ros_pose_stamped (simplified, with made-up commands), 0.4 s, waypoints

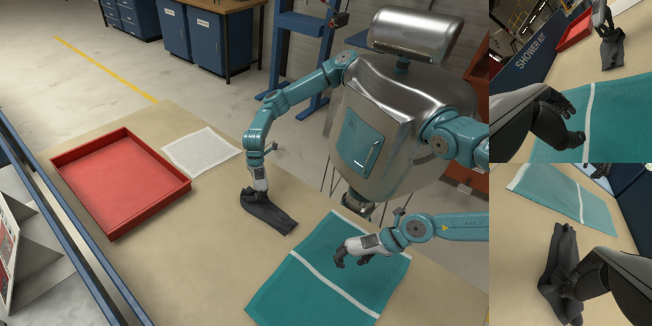R 481 -51 869, -3 -25 -97, 13 96 -25, 1, tips 14 36 126, 18 51 126, 3 51 125. L 354 334 936, 0 0 -100, -93 38 0, 36, tips 15 -21 124, 21 -72 125, 4 -72 125. Base. Camera 777 611 1675, -25 -70 -67, -94 33 1
right_pose: {position: {x: 0.4806, y: -0.0507, z: 0.8692}, orientation: {x: -0.064, y: -0.990, z: 0.128, w: 0.004}}
right_gripper: {position: 0.0005}
right_thumb: {thumb_x: 0.0141, thumb_y: 0.0355, thumb_z: 0.1260}
right_index: {index_x: 0.0182, index_y: 0.0513, index_z: 0.1257}
right_middle: {middle_x: 0.0034, middle_y: 0.0508, middle_z: 0.1251}
left_pose: {position: {x: 0.3537, y: 0.3343, z: 0.9361}, orientation: {x: -0.557, y: 0.830, z: 0.000, w: 0.001}}
left_gripper: {position: 0.0358}
left_thumb: {thumb_x: 0.0153, thumb_y: -0.0215, thumb_z: 0.1238}
left_index: {index_x: 0.0208, index_y: -0.0721, index_z: 0.1254}
left_middle: {middle_x: 0.0040, middle_y: -0.0724, middle_z: 0.1251}
base: {forward: 0.0000, left: 0.0000, turn_left: 0.000}

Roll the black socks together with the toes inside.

right_pose: {position: {x: 0.4835, y: -0.0305, z: 0.8552}, orientation: {x: -0.017, y: -0.976, z: 0.218, w: 0.001}}
right_gripper: {position: 0.0000}
right_thumb: {thumb_x: 0.0154, thumb_y: 0.0414, thumb_z: 0.1230}
right_index: {index_x: 0.0207, index_y: 0.0525, index_z: 0.1246}
right_middle: {middle_x: 0.0042, middle_y: 0.0544, middle_z: 0.1245}
left_pose: {position: {x: 0.3539, y: 0.3343, z: 0.9359}, orientation: {x: -0.557, y: 0.830, z: -0.001, w: 0.001}}
left_gripper: {position: 0.0355}
left_thumb: {thumb_x: 0.0155, thumb_y: -0.0213, thumb_z: 0.1238}
left_index: {index_x: 0.0208, index_y: -0.0717, index_z: 0.1253}
left_middle: {middle_x: 0.0039, middle_y: -0.0727, middle_z: 0.1252}
base: {forward: 0.0000, left: 0.0005, turn_left: 0.000}
